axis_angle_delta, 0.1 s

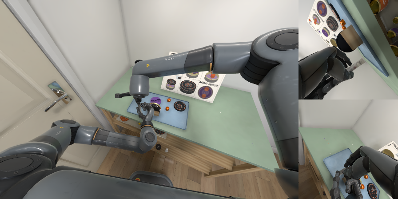R 489 124 955, -3 0 -100, 97 23 -3, 4, tips 17 36 123, 24 55 124, 6 58 124, -14 43 57. L 485 114 902, 66 75 -8, -75 66 5, 20, tips 17 -29 123, 25 -65 125, 6 -66 124, -13 -40 66. Base. Camera 128 10 1401, 65 9 -75, 14 -99 0

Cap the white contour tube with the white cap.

right position: 0.1 0.1 0.0; rotation: 0.18 0.26 -0.95 0.5; gripper: 0.0; thumb: 0.0 0.7 -0.2; index: 0.0 -0.2 -0.1; middle: 0.0 -0.5 -0.3; ring: 0.0 0.0 -0.1
left position: 0.0 0.1 0.0; gripper: 1.3; thumb: 0.0 -0.3 0.0; index: 0.0 0.5 0.0; middle: 0.0 0.4 0.0; ring: 0.0 -0.1 -0.1
base: 0.0 0.0 0.0
